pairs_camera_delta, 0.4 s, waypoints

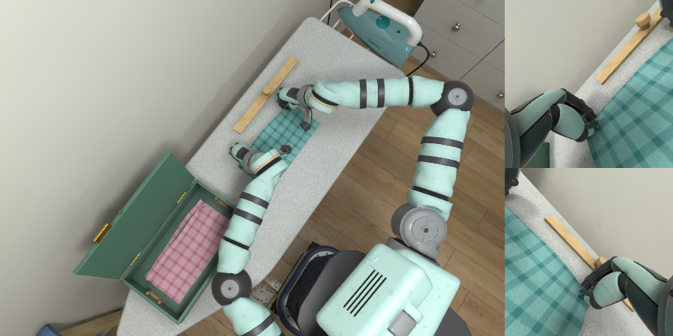R 101 -184 1110, 1 24 97, -79 -60 15, 0, tips 13 35 102, 18 46 104, 4 47 104. L -27 -26 1071, 1 25 97, 79 59 -16, 0, tips 13 -34 102, 18 -46 104, 4 -47 103. Base. Camera 1921, -1 -25 -97

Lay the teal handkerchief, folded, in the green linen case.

R: position x=+0 y=+0 z=+0 rotation rx=-0.1 ry=+0.1 rz=+0.0 thumb thumb_x=+1 thumb_y=+11 thumb_z=-4 index index_x=+0 index_y=-9 index_z=-3 middle middle_x=+0 middle_y=-4 middle_z=-2 | L: position x=-1 y=-1 z=-1 rotation rx=-0.1 ry=+0.0 rz=+0.0 thumb thumb_x=+1 thumb_y=-10 thumb_z=-4 index index_x=-1 index_y=+8 index_z=-3 middle middle_x=+0 middle_y=+3 middle_z=-1 | base forward=+0 left=+0 turn_left=+0.0
